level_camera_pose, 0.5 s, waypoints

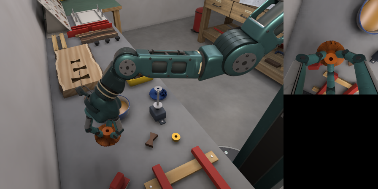R -128 462 330, -8 100 -1, 90 8 43, 27, tips 0 -21 152, 20 11 152, -18 11 152. Base. Camera 1430, -3 68 73, 100 4 0
R468615333492600499590508543027t500500500i500500500m500500500 B500500500

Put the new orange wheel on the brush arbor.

R502596365488599502597511523012t500516492i482488489m519489489
